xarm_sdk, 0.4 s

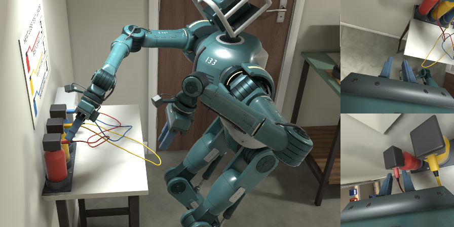R 628 164 187, 61 40 -69, -12 -81 -57, 27. L 369 340 246, 39 -8 -92, -17 -99 2, 27. Base. Camera 645 1280 966, -25 -81 -53, -96 28 3
right.set_servo_cartesian([627.5, 164.0, 187.3, -140.5, -26.6, -28.3])
right.set_gripper_position(207)
left.set_servo_cartesian([368.6, 340.3, 246.4, 179.0, -23.3, -9.2])
left.set_gripper_position(207)
base.move(0.0, 0.0, 0.0)

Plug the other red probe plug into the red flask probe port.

right.set_servo_cartesian([577.9, 122.6, 233.6, -140.5, -26.5, -28.3])
left.set_servo_cartesian([368.3, 340.1, 246.7, 179.0, -23.4, -9.2])
base.move(0.3, 0.1, 0.0)
